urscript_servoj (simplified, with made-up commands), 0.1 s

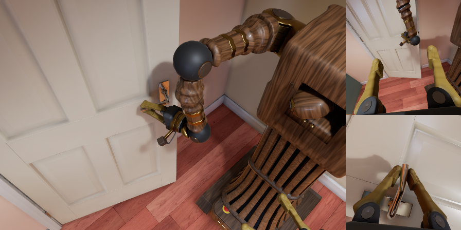R joints 109 5 6 117 72 94 93, 394 -426 911, 27 -96 -10, 8 -8 99, 12. L joints 126 29 20 102 51 -64 41, 444 75 1056, -13 -98 -16, -99 13 2, 100. Torso joints 392. Camera 725 77 1727, -38 -42 -82, -74 67 0
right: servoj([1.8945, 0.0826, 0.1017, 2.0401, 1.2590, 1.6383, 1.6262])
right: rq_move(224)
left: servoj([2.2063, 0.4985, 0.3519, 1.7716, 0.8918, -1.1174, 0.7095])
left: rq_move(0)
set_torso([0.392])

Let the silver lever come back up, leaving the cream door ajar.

right: servoj([1.8962, 0.0842, 0.1003, 2.0381, 1.2567, 1.6365, 1.6219])
right: rq_move(135)
